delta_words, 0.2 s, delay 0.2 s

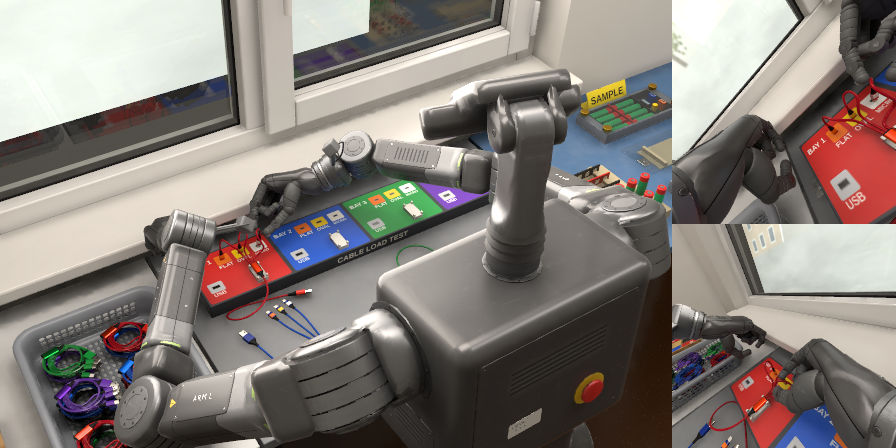R -131 1067 1190, -43 61 -67, -87 -8 49, 5, tips 15 33 124, 15 61 125, 6 44 74, -10 40 66, -21 39 60. L -279 1094 1126, -15 98 12, 38 16 -91, 5, tips 18 -32 106, 18 -62 108, 6 -44 74, -10 -40 66, -21 -39 60. Base. Camera 1160, 0 67 75, 100 0 0

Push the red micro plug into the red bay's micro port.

R up 5 away 2 open 1t500500500i500500500m500500500r500501499l500501499 L right 0 close 1t500500500i500500500m500500500r500500499l500500500 B500500500
